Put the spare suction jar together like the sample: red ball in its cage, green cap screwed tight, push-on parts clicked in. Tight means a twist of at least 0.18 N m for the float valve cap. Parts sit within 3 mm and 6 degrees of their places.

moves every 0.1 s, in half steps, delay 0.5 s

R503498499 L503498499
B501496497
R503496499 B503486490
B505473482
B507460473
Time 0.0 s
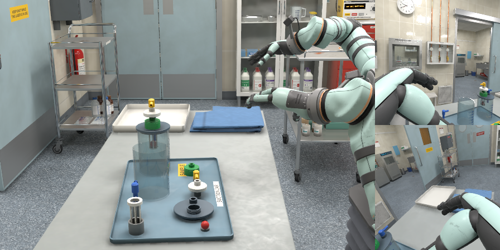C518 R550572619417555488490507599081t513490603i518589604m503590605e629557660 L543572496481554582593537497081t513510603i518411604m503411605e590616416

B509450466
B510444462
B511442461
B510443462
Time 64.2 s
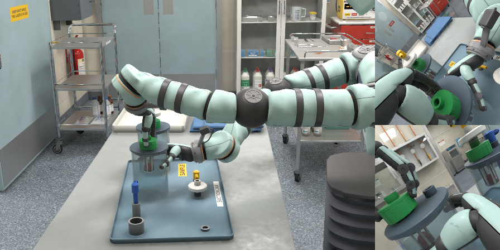C518 R474629572425521438436500577081t512492604i518596600m504595603e570598631 L473612566501600500488500401039t512487604i518436605m503435605e537580528

L509496501500498500500t500489498i499506499m501503499
L509496501500494500500t501500500i500501500m500501500
Lt500501500i500499500m500499500
Lt500501500i500498500m500498500
L506496501502498501500t500501500i500498500m500497500
L504494500500492500500t500502500i500497500m500497500
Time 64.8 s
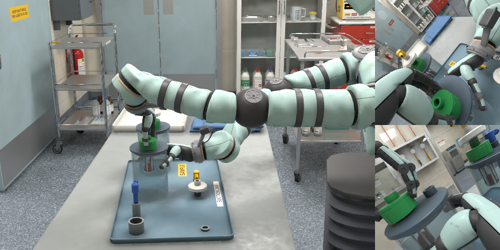C518 R474629571425521438436500577081t513492604i518596600m504595603e570598631 L473612566501600500488500401039t512487605i518436605m503435605e537580528

L504488500500468500500t501506500i500494500m500495500
L506486501500442500500t501504500i500496500
L504488500500420500500
L503492502500406500500
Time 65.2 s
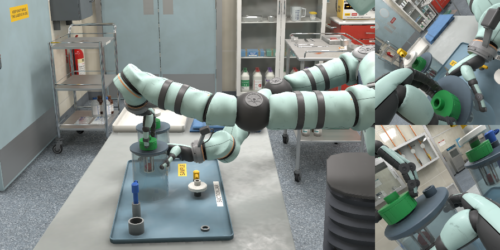C518 R474629571425521437436500577081t512492604i518596600m504595603e570598631 L473612566501600500491500400043t512489605i518434605m503434605e537581525

L505496503501402503500t500499500
L502496504502400501500
L502496504502398501500
L502496504502398501500
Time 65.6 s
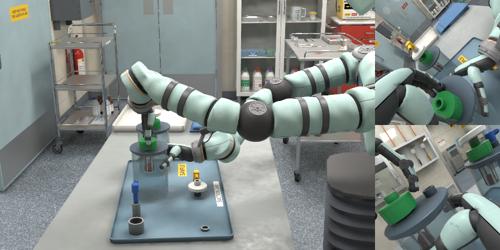C518 R474629571425521437436500577081t512492604i518596600m504595603e570598631 L473610566501600499523499403052t512494605i518429605m503429605e539587511

L501496503500398500500i499499500
L502496501500400500500
L502496501500398500500
L502496501500398500500
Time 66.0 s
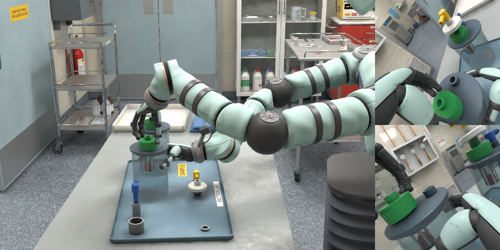C518 R474629571425521438436500577081t512492604i518596600m504595603e570598631 L473610566500600499577499437052t513493605i518429605m503428605e542586503

L502494501497398501500
L503494499497402501500
L504494500500418500500
L506494501500440500500
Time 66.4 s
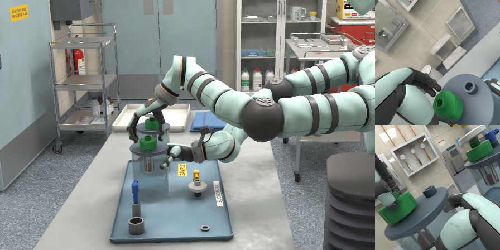C518 R474629571425521437436500577081t512492604i518596600m504595603e570598631 L473610566500600500598500518052t513493605i518428605m503428605e539578512

Rt500516503i500493503m499489502 L506496501498466499500
hold
hold
hold
